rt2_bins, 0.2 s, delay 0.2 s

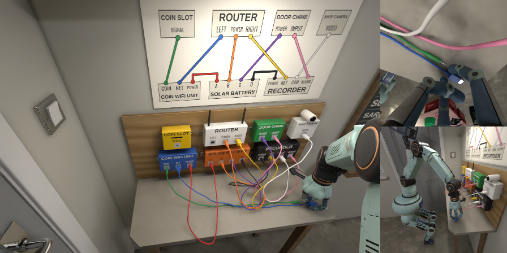R 405 -324 778, 0 -5 -100, 0 -100 5, 29, tips 0 29 102, 17 9 147, -16 10 147. Base. Head -8 34. Camera 69 198 1428, 82 -11 -56, -13 -99 0

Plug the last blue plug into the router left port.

0 128 128 128 128 128 128 202 128 128 128 128 129 128 128 128 128 128 128 128 128 128
